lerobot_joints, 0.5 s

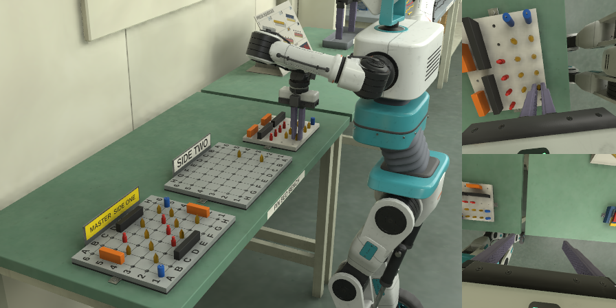R joints -17 109 43 102 114 -109 26, 360 -423 279, 0 0 -100, 0 -100 0, 128. L joints 104 16 -114 114 -85 66 7, 348 33 17, 0 0 -100, -100 -5 0, 10. Torso joints 372. Base. Camera -422 1834 856, 45 -79 -42, -87 -50 -1
{"right_j1.pos": -17.5, "right_j2.pos": 109.1, "right_j3.pos": 43.0, "right_j4.pos": 102.0, "right_j5.pos": 114.1, "right_j6.pos": -108.7, "right_j7.pos": 26.0, "right_grip.pos": 100, "left_j1.pos": 104.3, "left_j2.pos": 15.9, "left_j3.pos": -114.4, "left_j4.pos": 113.6, "left_j5.pos": -84.8, "left_j6.pos": 65.9, "left_j7.pos": 6.7, "left_grip.pos": 8, "t1.pos": 372.1, "forward.pos": 0.0, "left.pos": 0.0, "turn_left.pos": 0.0}

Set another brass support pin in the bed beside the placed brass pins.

{"right_j1.pos": -17.5, "right_j2.pos": 109.1, "right_j3.pos": 43.0, "right_j4.pos": 102.0, "right_j5.pos": 114.2, "right_j6.pos": -108.7, "right_j7.pos": 26.1, "right_grip.pos": 100, "left_j1.pos": 108.4, "left_j2.pos": 18.0, "left_j3.pos": -112.1, "left_j4.pos": 114.8, "left_j5.pos": -79.9, "left_j6.pos": 68.3, "left_j7.pos": 4.6, "left_grip.pos": 0, "t1.pos": 372.1, "forward.pos": -0.2, "left.pos": 0.0, "turn_left.pos": 0.0}
